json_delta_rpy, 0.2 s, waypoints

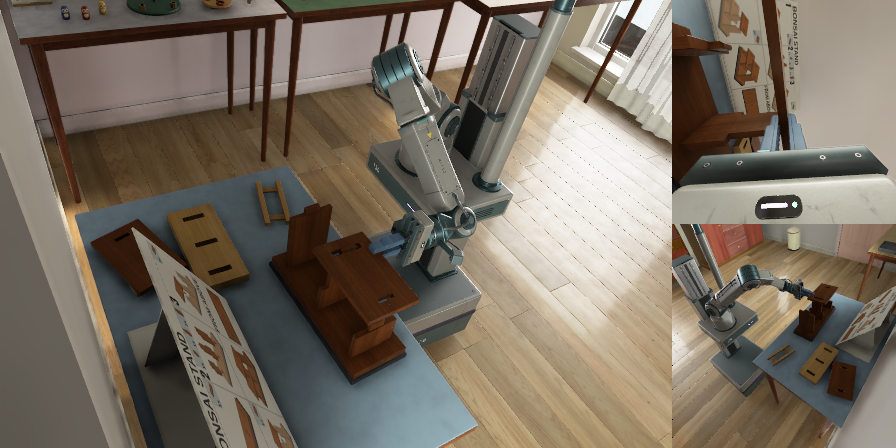R 517 406 184, 100 7 5, -5 1 100, 11. Base. Camera 1017 955 939, -42 -59 -69, -87 47 14

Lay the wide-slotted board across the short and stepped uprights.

{"arm": {"position": {"x": -0.2, "y": 0.1, "z": -16.4}, "rotation": {"roll": 0.8, "pitch": 4.4, "yaw": -0.1}, "grip": 0.00}}
